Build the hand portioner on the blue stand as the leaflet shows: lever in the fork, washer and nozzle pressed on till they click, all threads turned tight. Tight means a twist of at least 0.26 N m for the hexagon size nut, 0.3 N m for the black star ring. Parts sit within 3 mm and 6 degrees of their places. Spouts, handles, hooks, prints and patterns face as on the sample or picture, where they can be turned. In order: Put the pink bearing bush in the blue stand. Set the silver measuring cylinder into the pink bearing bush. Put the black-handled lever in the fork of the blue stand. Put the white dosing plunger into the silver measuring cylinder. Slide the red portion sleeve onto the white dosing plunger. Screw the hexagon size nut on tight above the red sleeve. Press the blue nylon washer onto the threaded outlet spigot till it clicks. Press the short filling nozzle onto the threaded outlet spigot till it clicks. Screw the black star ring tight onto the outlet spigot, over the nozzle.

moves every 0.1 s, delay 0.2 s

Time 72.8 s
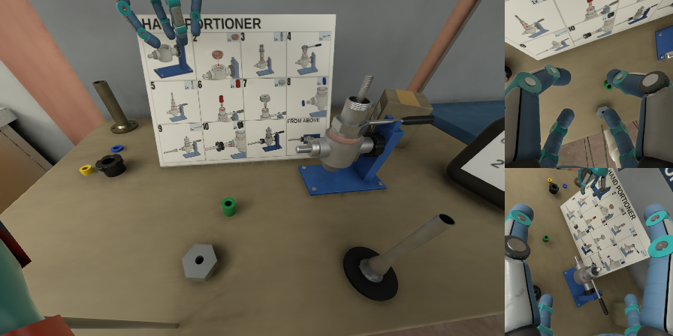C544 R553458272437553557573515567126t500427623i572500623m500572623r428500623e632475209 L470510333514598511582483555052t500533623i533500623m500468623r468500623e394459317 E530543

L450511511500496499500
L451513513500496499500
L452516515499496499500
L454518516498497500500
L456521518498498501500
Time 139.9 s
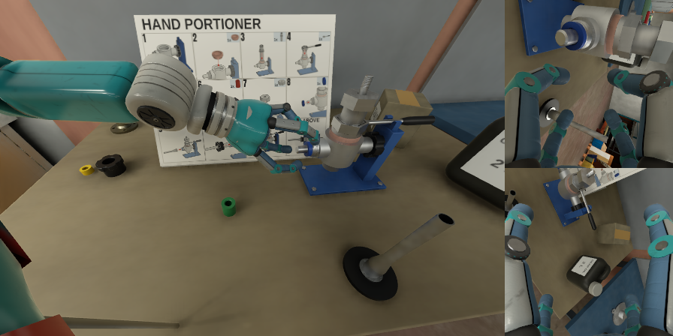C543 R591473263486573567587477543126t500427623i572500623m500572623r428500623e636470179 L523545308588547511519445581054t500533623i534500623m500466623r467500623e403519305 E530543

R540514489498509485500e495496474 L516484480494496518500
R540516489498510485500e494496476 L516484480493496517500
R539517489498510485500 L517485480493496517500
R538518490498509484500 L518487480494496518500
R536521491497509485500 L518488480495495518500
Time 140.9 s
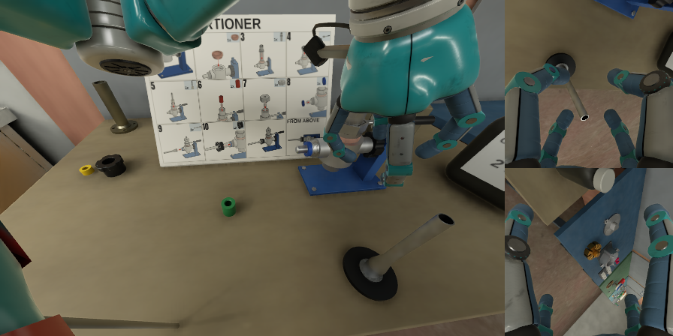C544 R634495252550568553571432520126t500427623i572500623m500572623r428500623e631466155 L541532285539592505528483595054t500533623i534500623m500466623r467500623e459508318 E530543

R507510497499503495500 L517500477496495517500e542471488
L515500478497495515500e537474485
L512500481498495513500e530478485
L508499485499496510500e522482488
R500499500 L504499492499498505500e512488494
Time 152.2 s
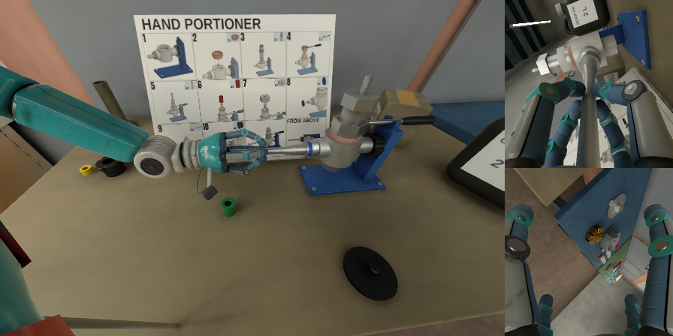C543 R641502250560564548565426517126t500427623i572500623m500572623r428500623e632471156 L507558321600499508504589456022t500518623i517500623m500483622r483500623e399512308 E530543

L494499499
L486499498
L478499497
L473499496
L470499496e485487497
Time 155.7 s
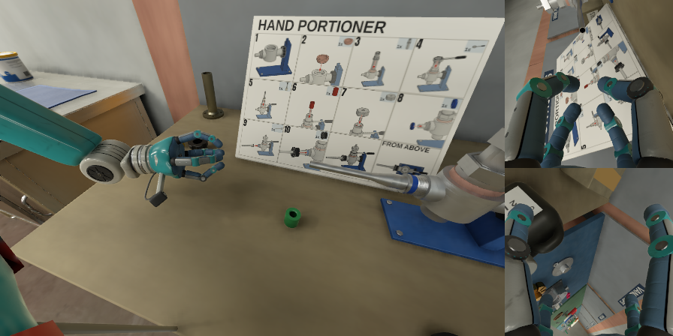C543 R640502255558564550564426520126t500427623i572500623m500572623r428500623e634471160 L483558318599500512506589456029t500521623i522500623m500479623r479500623e384503301 E528543

E412482
E437487
hold
hold
hold
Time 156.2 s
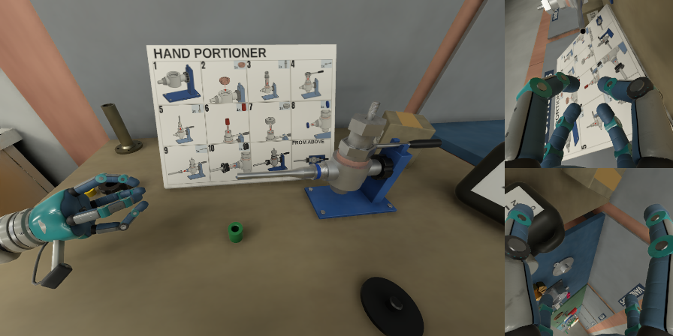C538 R615504309532564570550426544126t500427623i572500623m500572623r428500623e649474220 L446560301586500552523590462029t500521623i522500623m500479623r479500623e364505245 E503537

hold
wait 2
L496498502506501507500t500501500i501500500m500499500r499500500
L491498505512502514500t500510500i509500500m500490500r490500500
L487497508517504521500t500518500i518500500m500482500r482500500
L485496509521506525500t500525500i525500500m500475500r475500500
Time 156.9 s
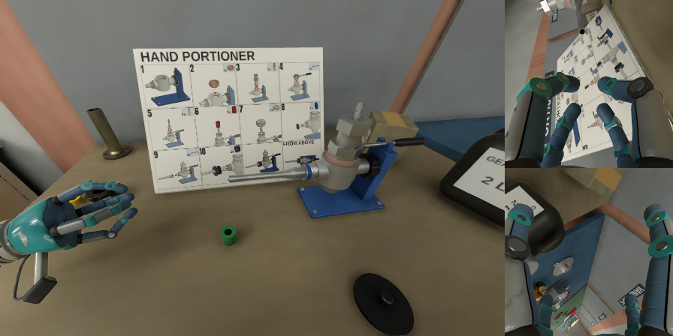C538 R614504310531564571549426545126t500427623i572500623m500572623r428500623e650474223 L444560301585502552517593468030t500522623i522500623m500478623r478500623e363503242 E502537

L484494510524508527500t500527500i528500500m500472500r472500500
L484493510524509527500t500522500i524500500m500476500r476500500
L484493510524510527500t500514499
L483493510524512527500t500506499m500492499
L483493511524514526500
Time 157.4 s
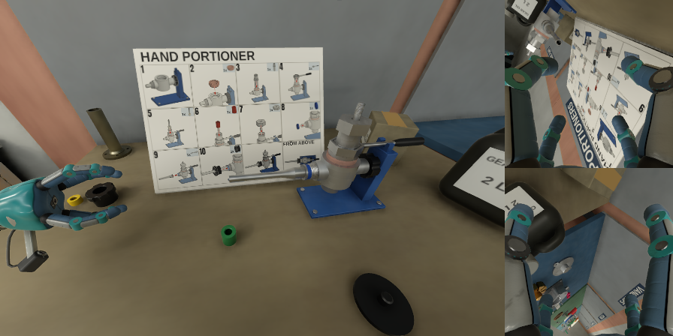C538 R614504310531564571549426545126t500427623i572500623m500572623r428500623e650474223 L437559306586521547474596505091t500553624i551500624m500449624r449500624e360494243 E502537

L483494511523516525500
L484495510522517524500
L483495510523519524500
L483496510522521523500
L483498511521522522500
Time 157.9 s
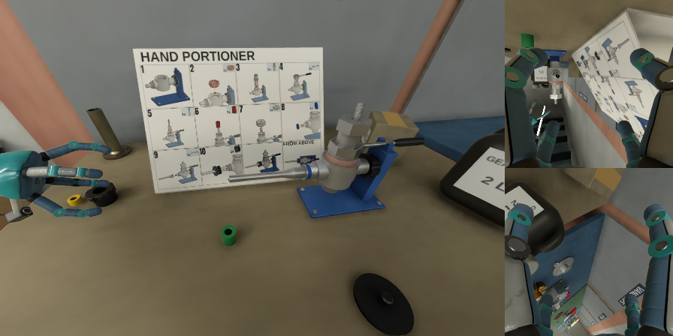C538 R614504310531564571549426545126t500427623i572500623m500572623r428500623e650474223 L427556311581544538442560555104t500559623i559500624m500441623r441500623e359482246 E502537

L484500511520523521500
L484501510520524521500e505489513
L484502510520525520500
L484504510519527519500
L485507509517528518500
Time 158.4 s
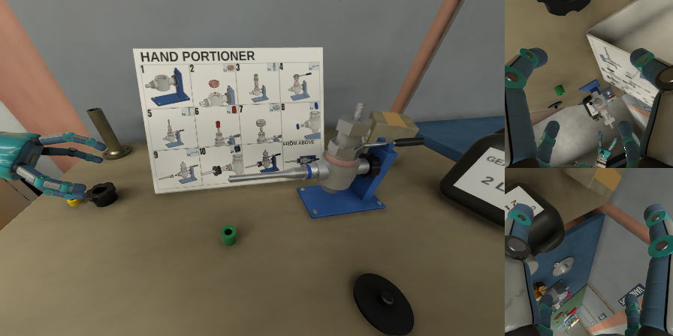C538 R614504310531564571549426545126t500427623i572500623m500572623r428500623e650474223 L417557318571565526465501594104t500559623i559500624m500441623r441500623e361474253 E502537

L486508509516529517500
L487509508515530516500
L489510507513528515500
L491509506511524512500
L493507504508519508500
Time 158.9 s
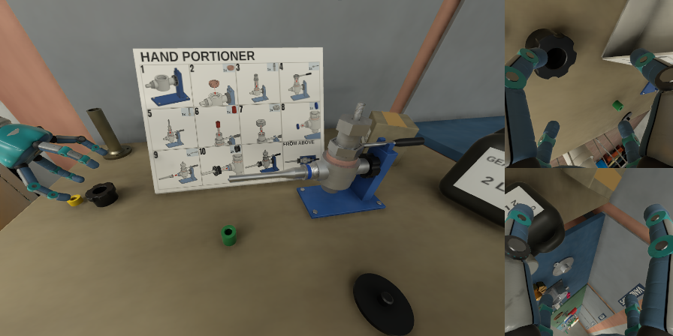C538 R614504310531564571549426545126t500427623i572500623m500572623r428500623e650474223 L409561323559579515518469593104t500559623i559500624m500441623r441500623e364476258 E502537

L496503502504510504500
L499500500501503502500
hold
hold
L500499499
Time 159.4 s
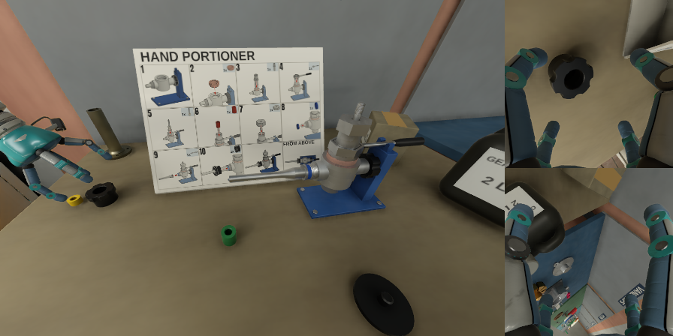C538 R614504310531564571549426545126t500427623i572500623m500572623r428500623e650474223 L406565325551586509548463580104t500559623i559500624m500441623r441500623e366477262 E502537

hold
L500501499t500493500i496500500m500505500r504500500
L499506498500499499500
L499512498m500505500r504500500
L500517499t500498500i496500500m500505500r505500500
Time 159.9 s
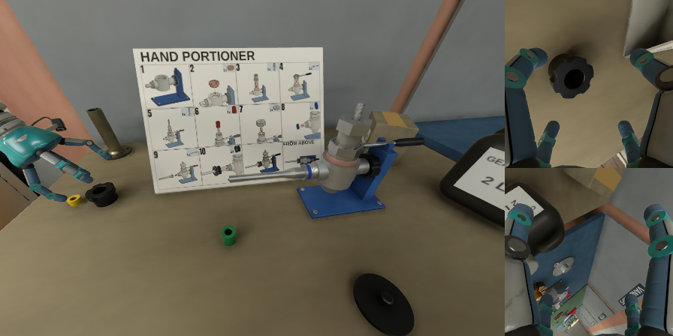C538 R614504310531564571549426545126t500427623i572500623m500572623r428500623e650474223 L406565324551586509548463580103t500558623i559500623m500442623r441500623e366478262 E502537

L500521499i496500500m500505500r505500500
L500522500i496500500m500505500
L500518499t500499500i496500500m500505500r505500500
L500510499t500497500i496500500m500505500r505500500
L500504500i496500500m500505500r505500500
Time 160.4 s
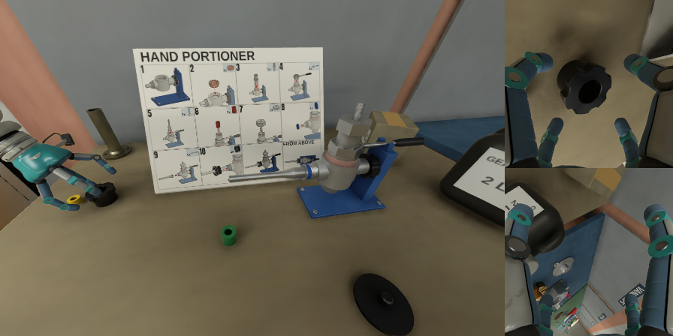C538 R614504310531564571549426545126t500427623i572500623m500572623r428500623e650474223 L406576324552585509547463580090t500552623i553500623m500449623r448500623e368485263 E502537

L501502499t500497500i495500500m500505500r505500500
L501502499500500500500t500497500i495500500m500505500r505500500
L500503499t500497500i495500500m500505500r505500500
Lt500496500i495500500m500505500r505500500
Lt500495500i495500500m500505500r505500500
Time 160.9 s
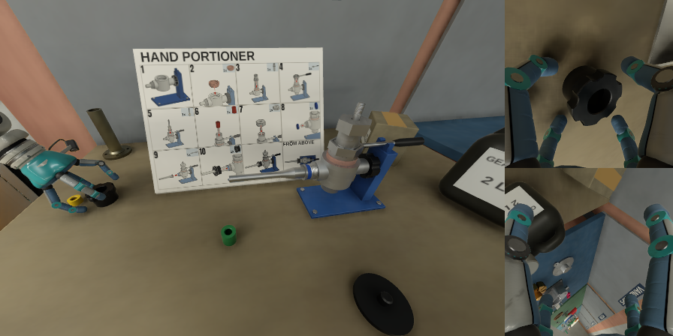C538 R614504310531564571549426545126t500427623i572500623m500572623r428500623e649474223 L406579325551585510547462580080t500549623i546500623m500456623r455500623e369487264 E502537

L501501498t500495500i495500500m500505500r505500500
Lt500495500i495500501m500505500r505500500
Lt500495500i495500501m500505500r505500500
Lt500495500i496500501m500505500r505500500
Lt500501500i495500500m500505500r501500500
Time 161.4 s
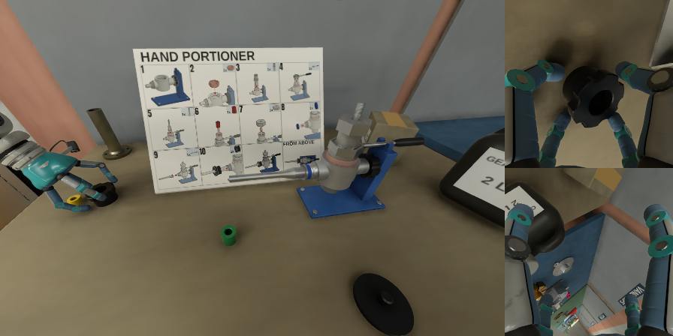C538 R614504310531564571549426545126t500427623i572500623m500572623r428500623e650474223 L406580325551585510547462580065t500542623i538500623m500463623r461500623e369488264 E502537

L500499499t500501500i495500500m500505500
Li495500500m500505500r499500500
Li495500500m500505500
Li495500500m500505500
Li495500500m500505500
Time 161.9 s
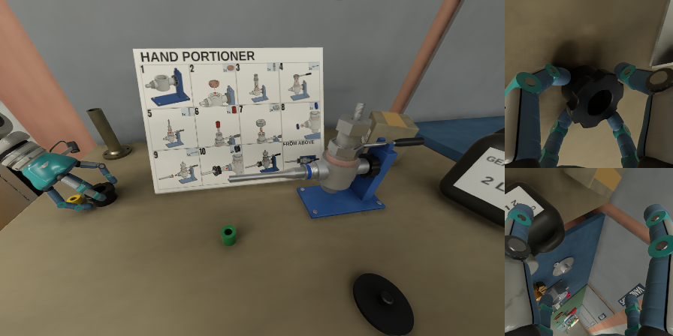C538 R614504310531564571549426545126t500427623i572500623m500572623r428500623e650474223 L406580324552585510547463580059t500542623i532500623m500469623r462500623e369488264 E502537

Li499500500m500505500
Lt500498500i496500499m500503499r504500499
Lt500491499i488500496m500510496r512500497
Lt500486497i481500492m500517493r520500495
Lt500484496i479500491m500519491r521500494
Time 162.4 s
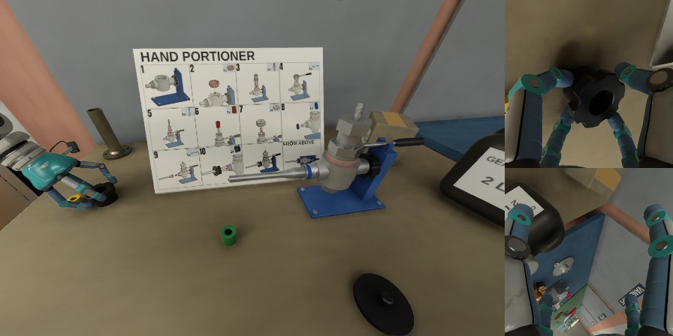C538 R614504310531564571549426545126t500427623i572500623m500572623r428500623e650474223 L406580324551585510547463580055t500542623i530500624m500474623r461500623e369488264 E502537

L500496499m500518492
L501491499499499499500t500486497e499491500
L504486499497495498500
L509484498493491495500
L515485495489485492500
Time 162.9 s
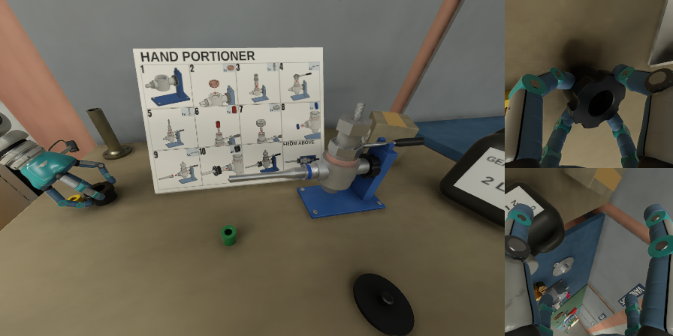C538 R614504310531564571549426545126t500427623i572500623m500572623r428500623e650474223 L406578324552585509546463581051t500539623i527500623m500475622r464500623e369486264 E502537

L519487493485479489500
L522489492482476487500
L524490492481476486500
L525489492480475486500
L524489492480475486500
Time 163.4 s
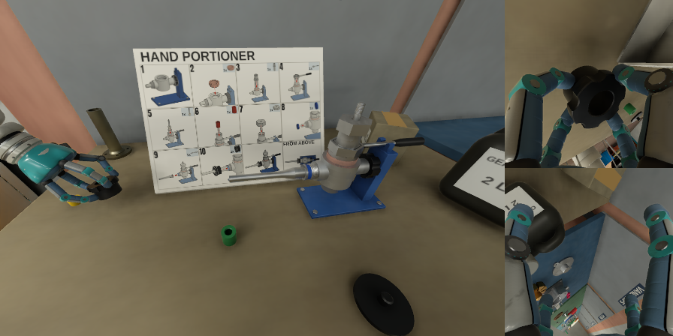C538 R614504310531564571549426545126t500427623i572500623m500572623r428500623e650474223 L415571322563577509512479597051t500539623i527500623m500475622r464500623e368483263 E502537

L524490492481475486500
L524490492481474486500
L524489492481474486500
L524490492481475486500
L526491492481476487500
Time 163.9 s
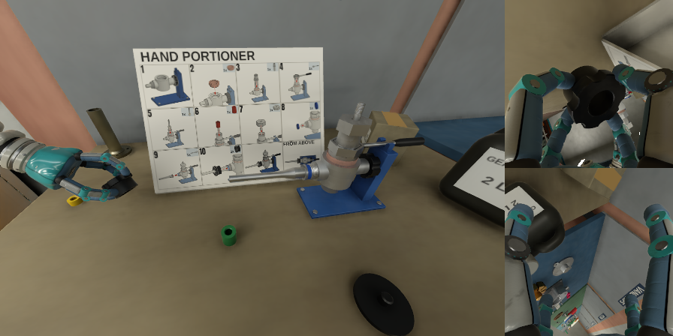C538 R614504310531564571549426545126t500427623i572500623m500572623r428500623e650474223 L429566318577562516464520591051t500539623i527500623m500475622r464500623e366484260 E502537

L528491493480477487500
L531492495479479487500
L534494496479482487500
L536495497479483488500
L538496497478484488500
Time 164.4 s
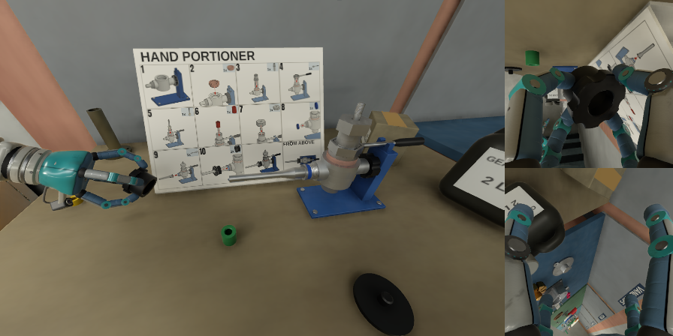C538 R614504310531564571549426545126t500427623i572500623m500572623r428500623e650474223 L444562314580551531441561553051t500539623i527500623m500475622r464500623e365487257 E502537

L539496498478485488500
L539496498478485488500
L537496498478485488500
L536497497479485488500
L533497498481486489500
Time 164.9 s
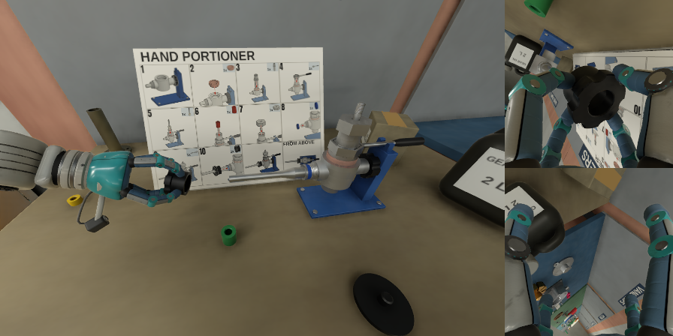C538 R614504310531564571549426545126t500427623i572500623m500572623r428500623e650474223 L467560313582546535452588498051t500539623i527500623m500475622r464500623e372499262 E502537

L527497498484489491500
L517497499490493495500
L507498499496497498500
L501498499
hold
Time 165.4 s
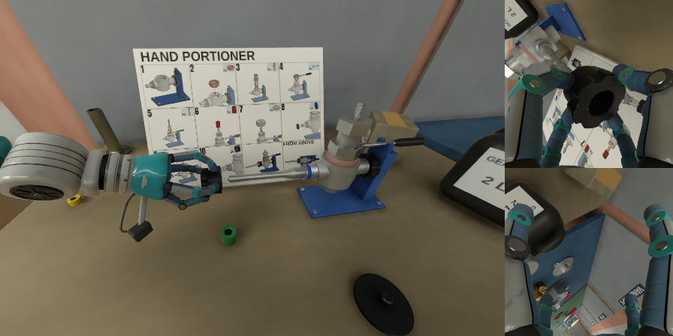C538 R614504310531564571550426545126t500427623i572500623m500572623r428500623e649474223 L481559313581544539470588464051t500539623i527500623m500475622r464500623e377510261 E502537

hold
Le500505496
L500499500i481500493m501518493e501510492
Lm501518493e501512490
Lm501517493e502514489
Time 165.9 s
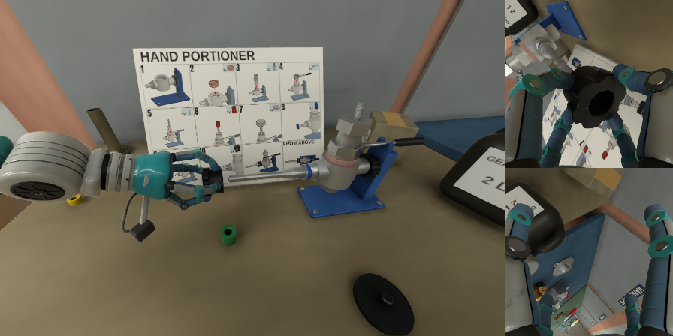C538 R614504310531564571549426545126t500427623i572500623m500572623r428500623e650474223 L481559313581544539470588463051t500539623i527500623m500475622r464500623e377513260 E502537

Lm501517493e502516486
Lm501518492e504519484
Lm501518492e506522481
Lm502518492e509526478
L500498500m502517492e513528476
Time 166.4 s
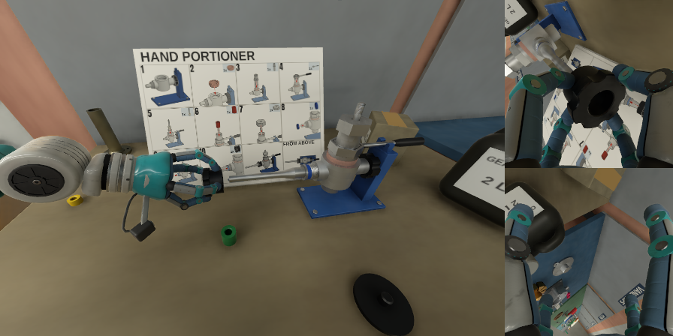C538 R614504310531564571549426545126t500427623i572500623m500572623r428500623e650474223 L481559313581543539470588463051t500539623i527500623m500475623r464500623e378519254 E502537

L500498500501499500500m502517492e518530474
Lm502517492e522531473
Lm502517493e527530473
L500499500t500486496m502517492e532529474
Lm502517492e537527475
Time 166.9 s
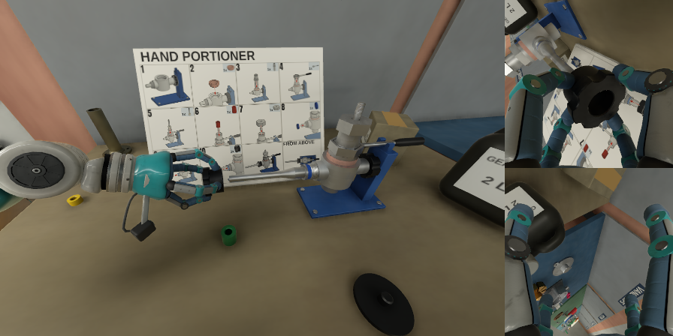C538 R614504310531564571550426545126t500427623i572500623m500572623r428500623e650474223 L481559313581543539470588464051t500539623i527500623m500475622r464500623e386535240 E502537

L500499500m502517492e541525477
Lm502517493e545522480
Lm502517493e544517483
L500499500m502517493e527509491
Lm502517493e509502498
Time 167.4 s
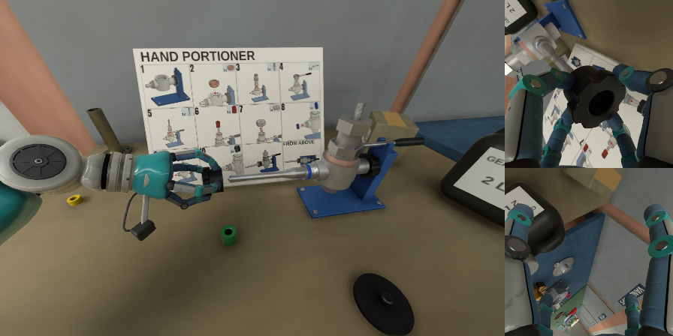C538 R614504310531564571550426545126t500427623i572500623m500572623r428500623e650474223 L481559313581543539471589464051t500539622i527500623m500475622r464500623e412551225 E502537

Lm502517492
Lm502517492
Lm502517492
L502498499m502517493r519501495
L506498499500501500500m502517493r519501495
L512498500499502499500m502517493r519501495
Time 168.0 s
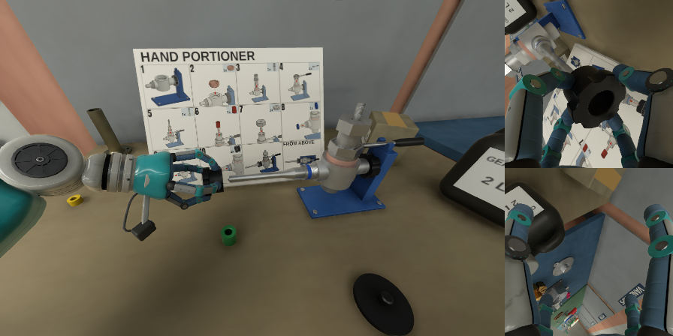C538 R614504310531564571549426545126t500427623i572500623m500572623r428500623e649474223 L481559313581543539471589464051t500539622i527500623m500475622r464500623e414552225 E502537

L516499501496501499500m502517493r519501495
L521499503490500498500i481501492m502517492r519501495
L527498506480500497500i481501492m502517492r519501495
L531498509470500495500i481501492m502517492r519501495
L533499510462500494500i481501493m502517493r519501495
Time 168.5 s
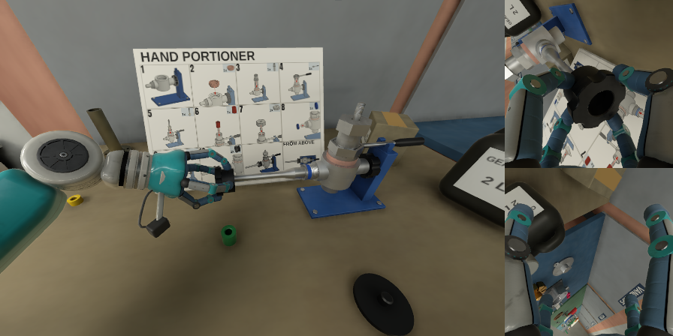C538 R614504310531564571549426545126t500427623i572500623m500572623r428500623e650474223 L488559313583544535472586458051t500539622i527500623m500475623r464500623e418552229 E502537

L533499510458500493500i481501493m502517493r519501495
L533500509457500493500i481501493m502517493r519501495
L532501508458500493500i481501492m502517492r519501495
L532501508459500493500i481501492m502517492r519501495
L531501508462500494500i481501492m503517492r519501495
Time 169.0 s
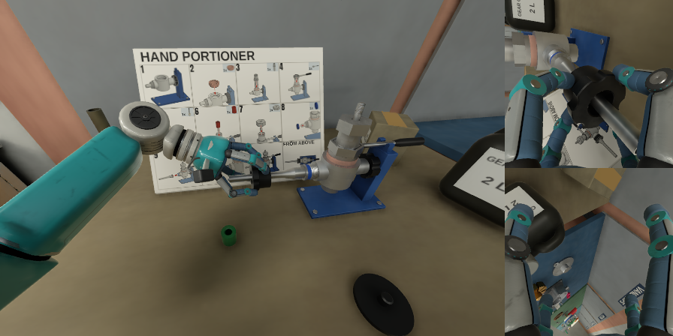C538 R614504310531564571549426545126t500427623i572500623m500572623r428500623e650474223 L506559318588547500479540411051t500539622i527500623m500475623r464500623e432546251 E502537

L528502506468499495500i481501492m503517492r519501495
L522502504476499497500i481501492m503517492r519501495
L516501503485500498500i481501492m503517492r519501495
L513500502492500499500i481501492m503517492r519501495
L511500501i481501493m503517493r519501495
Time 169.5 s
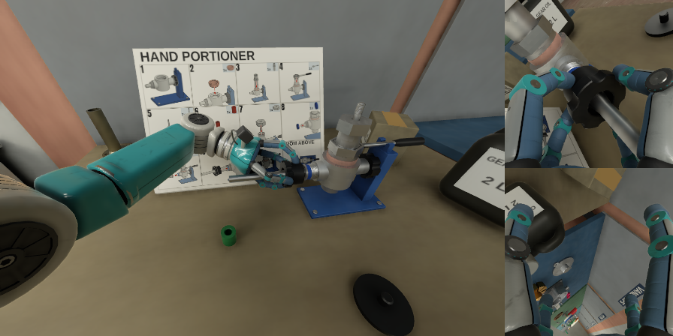C538 R614505310531564571549426545126t500427623i572500623m500572623r428500623e649474223 L523560321593527474480476405051t500539622i527500623m500475622r464500623e449531269 E502537

L509499500507500501500i481501493m503517493r519501495
L505497499522500504500i481501492m503517492r519501495
L501496498537500507500i481501492m503516493r518501495
L501496496547500508500i481501492m503516493r518501495
L501496495553500508500i481501492m503516493r519501495
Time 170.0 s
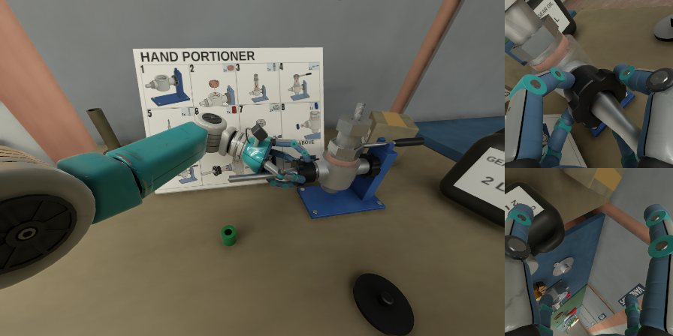C538 R614504310531564571549426545126t500427623i572500623m500572623r428500623e650474223 L528560322592534479481493402051t500540622i527500623m500476622r464500623e449535265 E502537

L502497495554501509500t500485497i481501493m503516494r519501495e488523466
L502498495554501510500i481501492m503516493r518501495
L502499494554501510500i481501492m503516493r518501495
L502500494554501509500i481502492m503516493r518501495
L502502495554500509500i481502492m503516493r518502495
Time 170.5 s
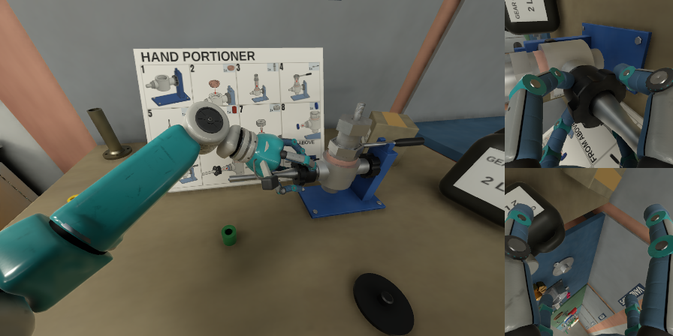C538 R614504310531564571549426545126t500427623i572500623m500572623r428500623e650474223 L528559321585549519476569432051t500540623i528500623m500476622r464500623e443545251 E502537

L502502495551500509500i481502492m503516494r518502495
L501502497544500508500i481502492m503516494r518502495
L501501498532501506500i481502492m503516494r518502495
L501500499515500503500i481502492m503516494r518502495
Li481502492m503516494r518502495
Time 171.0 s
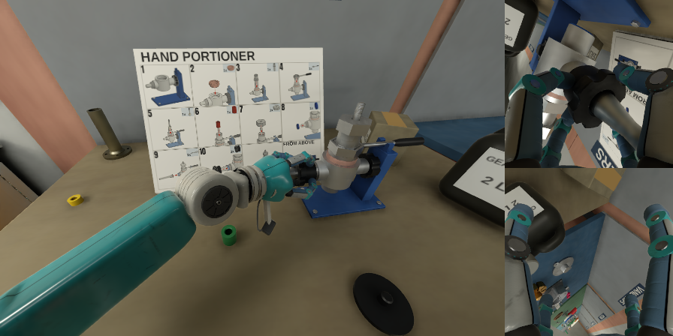C538 R614504310531564571549426545126t500427623i572500623m500572623r428500623e650474223 L529560319579523557462591516051t500540623i527500623m500476622r464500623e434551238 E502537

Li481502492m503516494r518502495
Li481502492m503515494r518502495
L501499500499501500500t500491498i489501496m502509497r510501498
L502500500500502499500t500499500i499500500m500501500r501500500
L503500501500502499500t500501500i501500500m500499500r499500500
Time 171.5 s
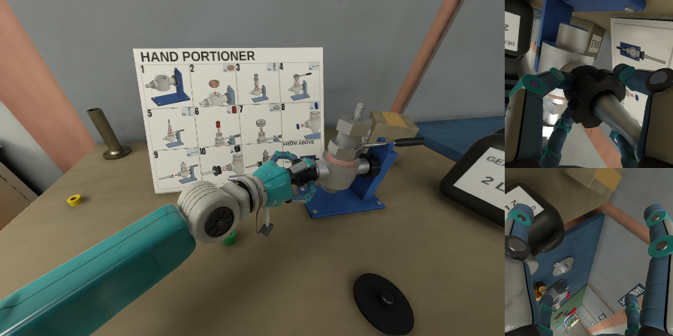C538 R614504310531564571549426545126t500427623i572500623m500572623r428500623e650474223 L529560319579517559460587528051t500540623i527500623m500476622r464500623e433551238 E502537

L502500501499501500500t500503500i503500500m500497500r498500500
L502500500498500500500t500504500i503500500m500496500r497500500
L502500500497500500500t500506500i510500500m500490501r494500500
L501499501490500499500t500504500i514500500m500482501r494500500
L499497502476500496500t500500501i511500500m500486501r496500500e509500499
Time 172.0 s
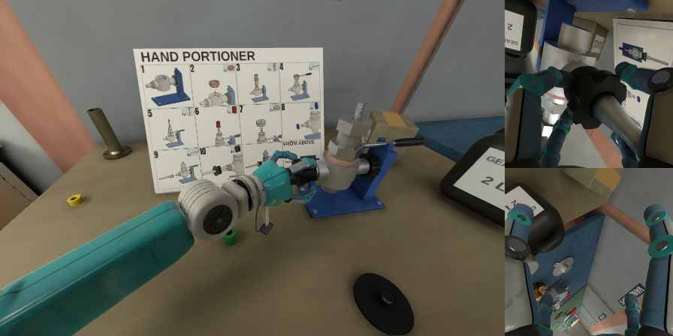C538 R614504310531564571549426545126t500427623i572500623m500572623r428500623e650474223 L529560319580516557462588528056t500543623i530500623m500473622r461500623e431550241 E502537

L499496502463500494500t500497500r499500500
L500497502454500493500
L500496504449499492500t500498500
L499497504448500492500
L499499504448500491500
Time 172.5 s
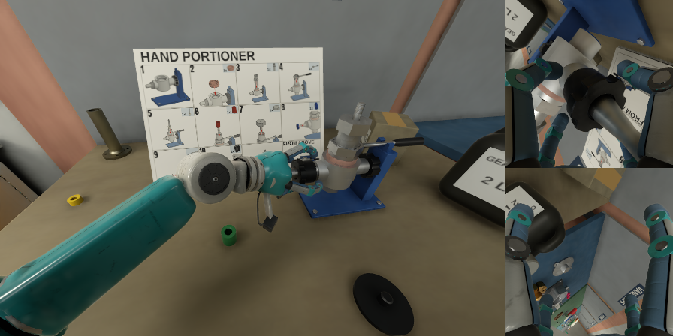C538 R614504310531564571549426545126t500427623i572500623m500572623r428500623e649474223 L529560320583539540471591470073t500544623i542500623m500458623r457500623e439548245 E502537

L499500504447500491500
L499500504447500492500
L499501504448500492500
L499501503451500492500
L500501502458500493500
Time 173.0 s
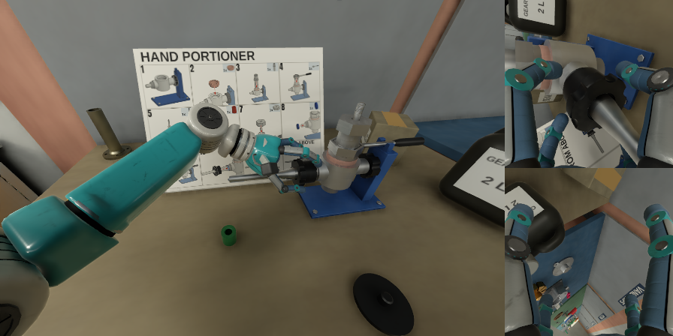C538 R614504310531564571549426545126t500427623i572500623m500572623r428500623e650474223 L529559321590544499482535408072t500543623i542500623m500458623r457500623e445540259 E502537

L500501501469500495500
L499501499485500498500
hold
hold
hold
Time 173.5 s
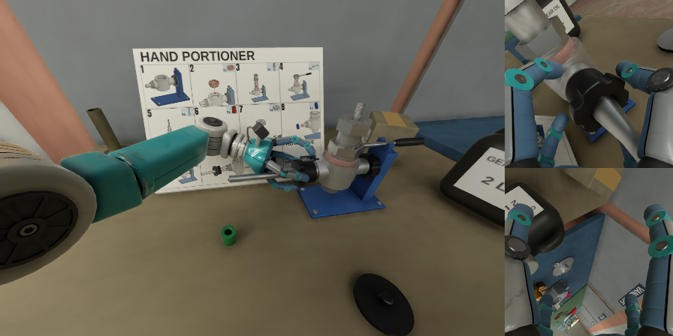C538 R614504310531564571549426545126t500427623i572500623m500572623r428500623e649474222 L529559322594524475482472406072t500543623i542500623m500458623r457500623e451530270 E502537

hold
hold
L500500500
hold
hold
Lt500497500i497500500m500503500r503500500
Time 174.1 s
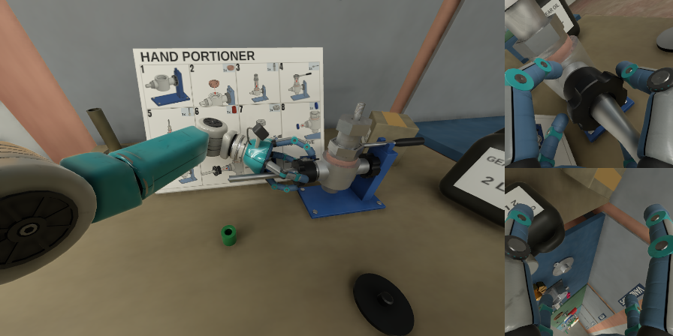C538 R614504310531564571549426545126t500427623i572500623m500572623r428500623e650474223 L529560322594524475482472406072t500543623i542500623m500458623r457500623e451530270 E502537

Lt500495500i495500500m500505500r505500500
Lt500495500
L500499499501500500500t500501500i495500500m500505500r505500500
Lt500501500i495500500m500505500r505500500
Li495500500m500505500r505500500
Li495500500m500505500r501500500
Li495500500m500505500r499500500
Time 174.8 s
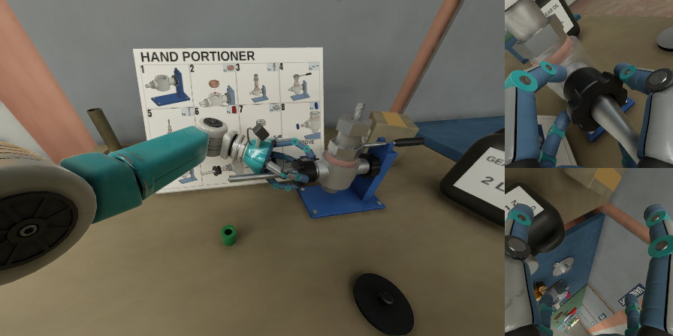C538 R614504310531564571549426545126t500427623i572500623m500572623r428500623e650474223 L529560322594525475482473405065t500542623i537500623m500463623r462500623e451530270 E502537

Li495500500m500505500
L500498499503500501500i495500500m500505500
L500497499516500503500i495500500m500505500
L500497498530500505500i501500500m500505500
L500496495543500507500i501500500m500505500
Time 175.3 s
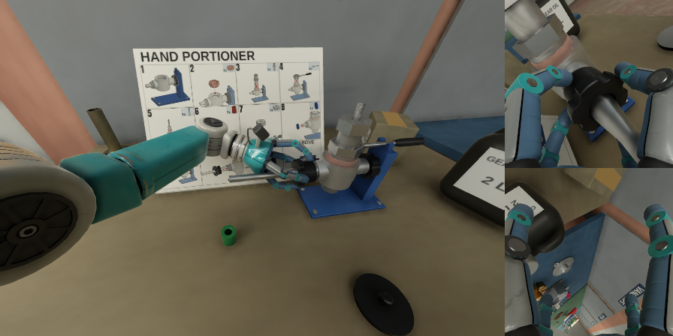C538 R614504310531564571549426545126t500427623i572500623m500572623r428500623e650474223 L529560322593526475482475405058t500542623i530500623m500470623r462500623e451530270 E502537

L500497494551500508500m500505500
L501497494553501508500t500499500i498500500m500502500r501500500
L502498493553501509500t500493499i489500497m500510496r510500498
L502499493553500509500t500486497i481500493m500518492r518500495
L501501493553500509500t500483496i477500491m500523489r522500493
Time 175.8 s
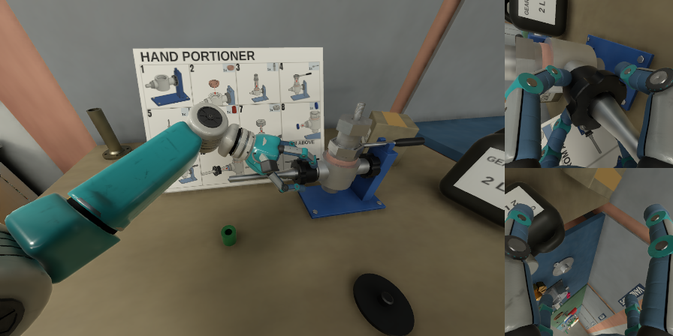C538 R614504310531564571549426545126t500427623i572500623m500572623r428500623e650474223 L529559321589546506481549415055t500542623i531500623m500474624r462500623e444542256 E502537

L501502494553501509500r520500494
L501503494552501509500
L501504495547500508500
L500504496538500507500m500521490
L500503497522500505500
